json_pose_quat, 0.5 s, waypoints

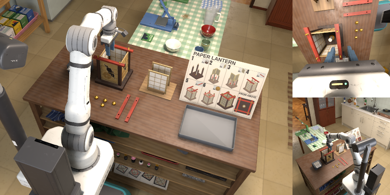R 583 76 280, 0 0 -100, -100 4 0, 40. Base. Camera -476 -407 1282, 63 16 -76, 31 -95 6
{"arm": {"position": [0.583, 0.076, 0.280], "rotation": [0.001, 0.694, -0.720, 0.000], "gripper": 0.040}, "base": [0.000, 0.000, 0.000]}

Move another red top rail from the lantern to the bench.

{"arm": {"position": [0.596, 0.092, 0.251], "rotation": [0.002, 0.698, -0.716, -0.002]}}
